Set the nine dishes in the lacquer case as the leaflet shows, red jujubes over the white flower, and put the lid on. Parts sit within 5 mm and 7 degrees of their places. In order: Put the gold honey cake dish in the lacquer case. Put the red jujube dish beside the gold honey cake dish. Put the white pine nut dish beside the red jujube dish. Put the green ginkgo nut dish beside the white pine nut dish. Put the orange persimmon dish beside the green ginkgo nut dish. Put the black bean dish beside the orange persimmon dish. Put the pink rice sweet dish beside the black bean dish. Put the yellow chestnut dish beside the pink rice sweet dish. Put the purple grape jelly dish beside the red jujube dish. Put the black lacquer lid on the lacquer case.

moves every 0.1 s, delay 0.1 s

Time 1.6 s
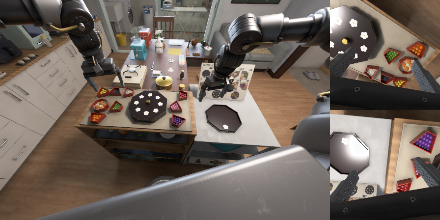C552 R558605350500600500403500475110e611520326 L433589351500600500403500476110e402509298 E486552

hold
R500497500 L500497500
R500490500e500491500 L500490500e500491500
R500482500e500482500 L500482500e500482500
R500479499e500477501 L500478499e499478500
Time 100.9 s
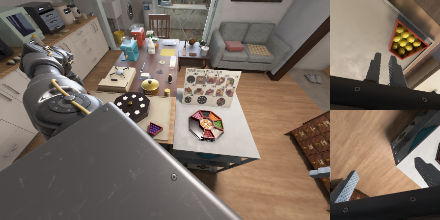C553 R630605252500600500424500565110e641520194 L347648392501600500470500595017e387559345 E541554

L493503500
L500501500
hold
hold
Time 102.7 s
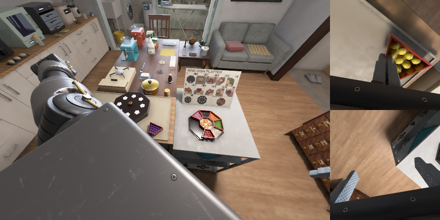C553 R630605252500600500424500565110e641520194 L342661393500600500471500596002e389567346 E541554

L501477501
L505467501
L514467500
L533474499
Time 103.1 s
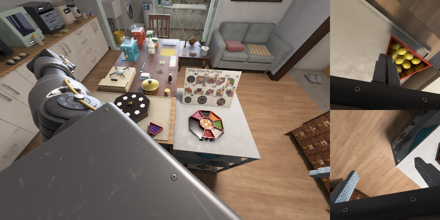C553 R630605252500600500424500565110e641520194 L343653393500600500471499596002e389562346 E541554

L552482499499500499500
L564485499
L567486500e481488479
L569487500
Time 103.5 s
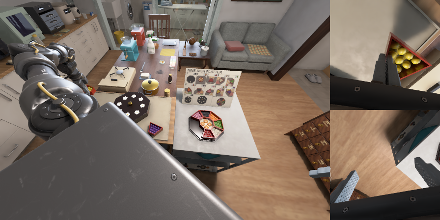C553 R630605252500600500424500565110e641520194 L361645394500600500470500596002e382554340 E541554

L570489498
L570489498
L571490497
L570490495
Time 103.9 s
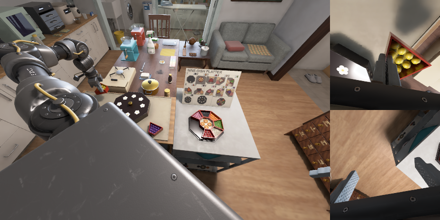C553 R630605252500600500424500565110e641520194 L388640393500600500471500596002e379552337 E541554

L570490493
L569490492
L569492492
L570494490
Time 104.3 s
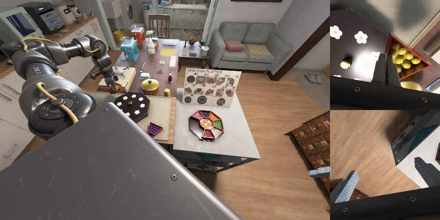C553 R630605252500600500424500565110e641520194 L413637392500600500471500596002e384552343 E541554

L569495489
Re500500500 L569499488e536500529
L568503487e540497530
Re500500500 L569505485e546492529
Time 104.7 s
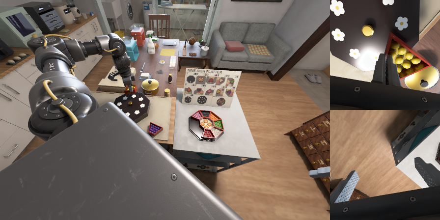C553 R630605252500600500424500565110e641520194 L444635387500600500470500596002e396553354 E541554

Re500500500 L568507483e552487528
L567508483e555486526
L566508482
L566510481
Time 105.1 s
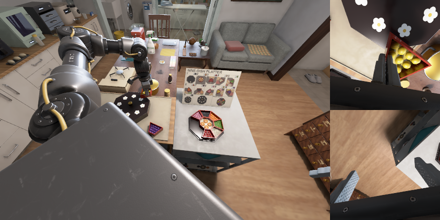C553 R630605252500600500424500565110e641520194 L471638381500600500470500596002e417549365 E541554

L565511480
L565513479
L564514478e565507508
L564516476e568508503
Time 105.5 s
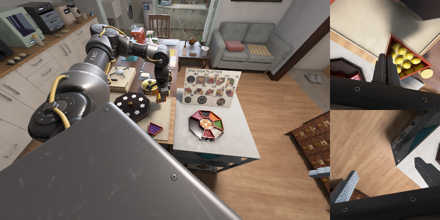C553 R630605252500600500424500565110e641520194 L498642373500600500470500596002e442551372 E541554

L563516476
L563517474
L560519474
L558524474
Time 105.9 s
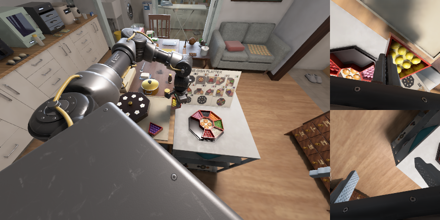C553 R630605252500600500424500565110e641520194 L520648365500600500470500596002e468555371 E541554

L555530475501501500500
L551537476e556525474
L545540478
L534536483
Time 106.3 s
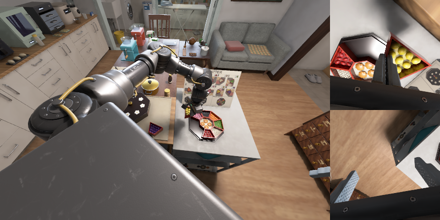C553 R630605252500600500424500565110e641520194 L546661354500600500471500596002e493565363 E541554

L523527488
L511515495
hold
hold
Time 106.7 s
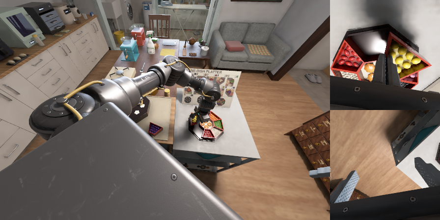C553 R630605252500600500424500565110e641520194 L557673348500600500471500596002e504573355 E541554

hold
hold
hold
hold
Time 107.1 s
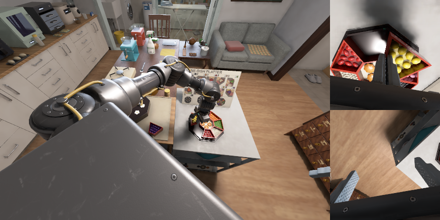C553 R630605252500600500424500565110e641520194 L557673349500600500471500596002e504573355 E541554

hold
hold
L500508500
L501516500
L501519499
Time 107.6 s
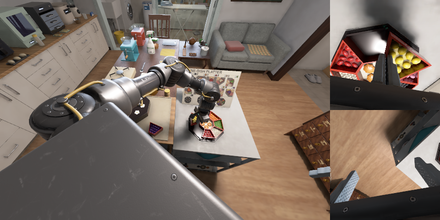C553 R630605252500600500424500565110e641520194 L557675349500600500471500596002e504574355 E541554

L503515500
L503511499
L503508499
L502506500
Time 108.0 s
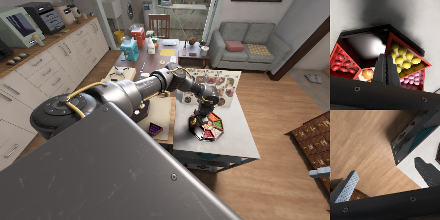C553 R630605252500600500424500565110e641520194 L558681348500600500471500596002e506579352 E541554

L501506500
L500507500
L500508500
L500507500
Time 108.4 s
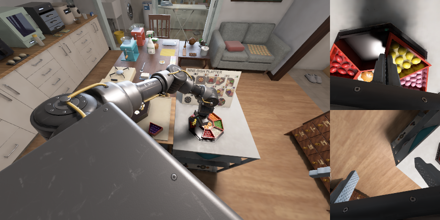C553 R630605252500600500424500565110e641520194 L558683349500600500471500596002e507580351 E541554

L500506500
hold
hold
hold
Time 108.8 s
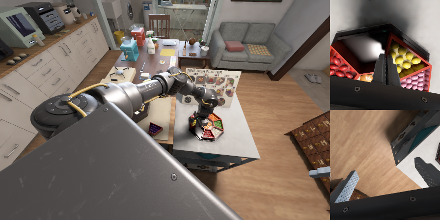C553 R630605252500600500424500565110e641520194 L558685349500600500471500596002e507582350 E541554

L500501500500500500515
hold
hold
hold
L500498500
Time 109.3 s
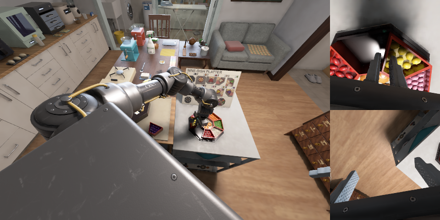C553 R630605252500600500424500565110e641520194 L558686348500600500471500596017e507582349 E541554

L500488500
L498477501
L487470499500501500500
L474468496500504500500
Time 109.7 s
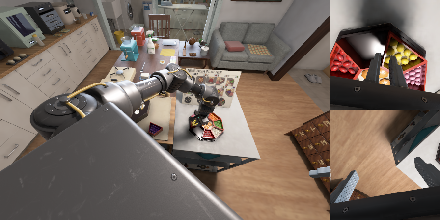C553 R630605252500600500424500565110e641520194 L558681349500600500471500596017e506580351 E541554

L459468494499511500500
L448467492499517500500
L441468490500520500500e451474528
L440469489500521501500e453475523
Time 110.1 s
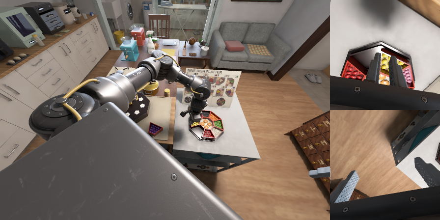C553 R630605252500600500424500565110e641520194 L543668346501600500484500599017e492571362 E541554

L439471489499522501500e453475519
L438473489499522501500e452479515
L437477489499522501500
L436481489500521501500
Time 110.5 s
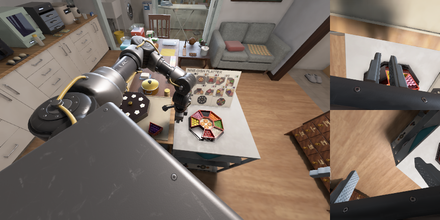C553 R630605252500600500424500565110e641519194 L516655341501600500517499598017e472561370 E541554

L435485489500520501500
L438491489499517501500
L449496491499511501500
L463501494
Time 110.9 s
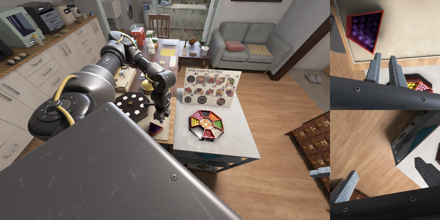C553 R630605252500600500424500565110e641520194 L492649337501600500542500591017e451557372 E541554

L481502497
L493501498
hold
hold
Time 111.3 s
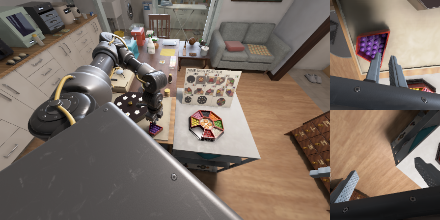C553 R630605252500600500424500565110e641519194 L484649335500600500543500590017e442558372 E541554

hold
L500506500
L500513500
L500520500e502512499
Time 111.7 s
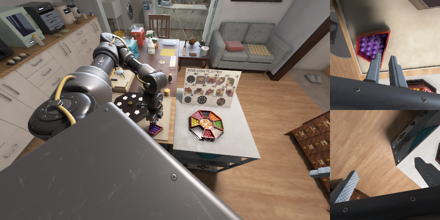C553 R630605252500600500424500565110e641519194 L485651335500600500543500590017e442559372 E541554

L500522500e502514498
L500520500e502512498
L499515500500500500483e499509499
L500508500e500506499
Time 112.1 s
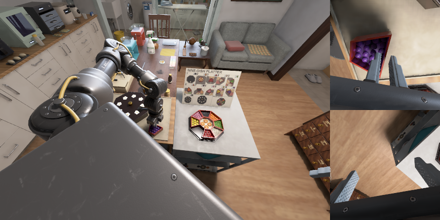C553 R630605252500600500424500565110e641520194 L484659335500600500543500590017e443564371 E541554

hold
hold
L500500500
hold
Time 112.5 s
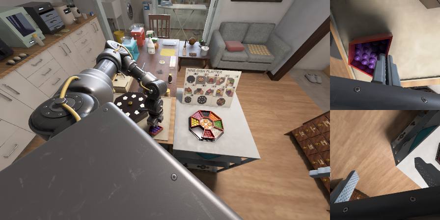C553 R630605252500600500424500565110e641520194 L485661335500600500543500590002e443566371 E541554

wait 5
L500500499
hold
hold
hold
L500489500
L500477500
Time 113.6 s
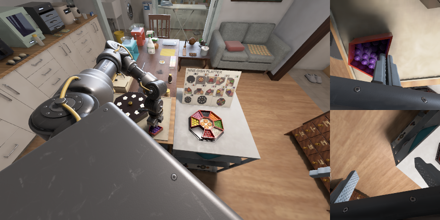C553 R630605252500600500424500565110e641520194 L485661335500600500543500590002e443566371 E541554

L503466500
L507464499500503500500e509469504
L520473499500515500500e526469504
L531486500500528500500e538478503
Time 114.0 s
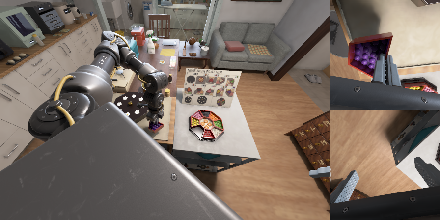C553 R630605252500600500424500565110e641520194 L486649335500600500545500589002e444557372 E541554

L537497500500541501500
L535502500500549500500
L534503499500552500500
L532505499500552499500
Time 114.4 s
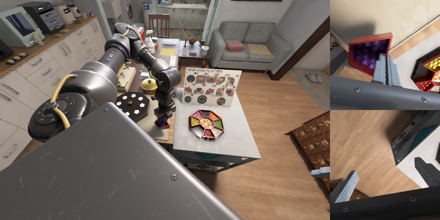C553 R630604252500600500424500565110e640519194 L500645335500600500588500548002e458551372 E541554

Re501500500 L532505499500552500500e531501496
Re502500500 L533505499500553500500e531500495
Re501499500 L533505499500553500500e531499494
Re500499500 L533506499500553499500e528501493
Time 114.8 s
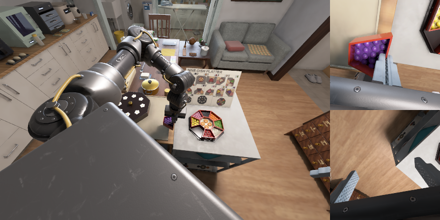C553 R630605252500600500424500565110e641520194 L514649335499600500597501476002e472553371 E541554

L532506500500552499500
L532506500500552499500
L531508499500553500500
L530510499500553500500
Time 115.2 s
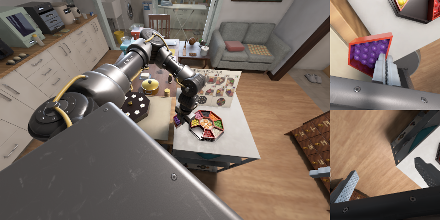C553 R630605252500600500424500565110e641520194 L527651335500600500556500417002e483554368 E541554

L529513499500553500500
L529516499500553499500
L527518499500553499500
L526520499500552499500
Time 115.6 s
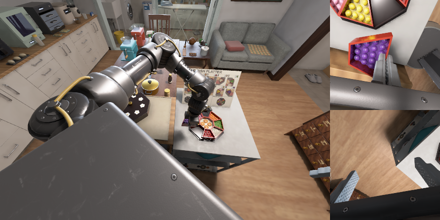C553 R630605252500600500424500565110e641520194 L537656335500600500495500400002e494556363 E541554

L526525500501551499500
L527529500501547499500
L525528499500531500500
L520523499500514500500
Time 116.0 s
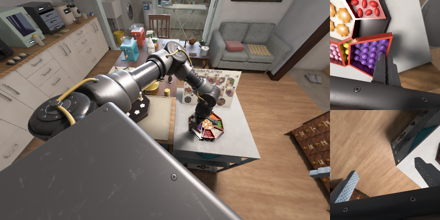C553 R630605252500600500424500565110e641520194 L550668334500600500427500431002e504560357 E541554

L511514500
L504505500501501499500
hold
hold
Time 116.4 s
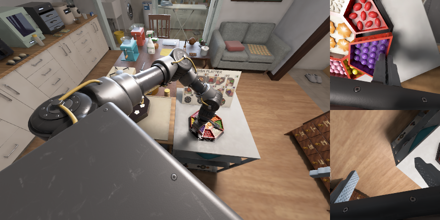C553 R630605252500600500424500565110e641520194 L554673334500600500423500436002e509565353 E541554

hold
L500509500500501500500
L500517500
L500519500
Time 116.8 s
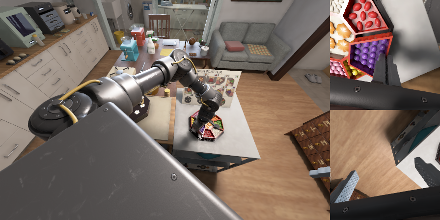C553 R630605252500600500424500565110e641520194 L554675334500600500422500437002e510566353 E541554

L502515501
L503510502
L502508501
L502506501e497511499
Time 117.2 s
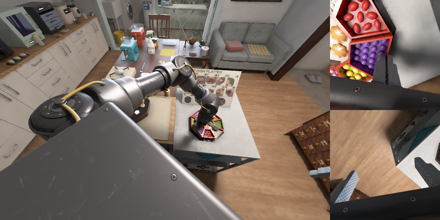C553 R630605252500600500424500565110e641520194 L554680335500600500422500437002e511571351 E541554

L501507500
L500507501
L499508501
L500507500
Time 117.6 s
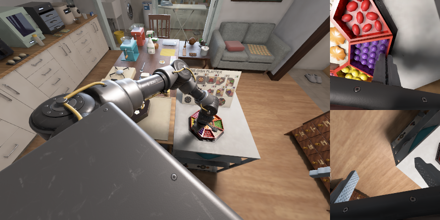C553 R630605252500600500424500565110e641520194 L555684335500600500422500437002e510575350 E541554

L500506500
hold
hold
hold
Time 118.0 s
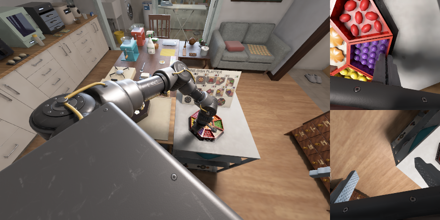C553 R630605252500600500424500565110e641520194 L555685335501600500422501437002e510576350 E541554

L500502500500500501515
hold
hold
hold
L499493500
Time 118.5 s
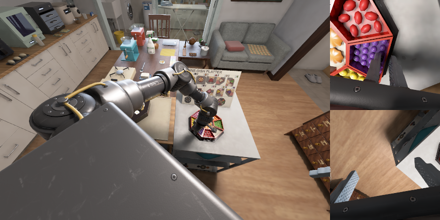C553 R630605252500600500424500565110e641520194 L555686335500600500422500437017e510577349 E541554

L500482500
L495473502
L484469504500499500500
L469468507500497500529
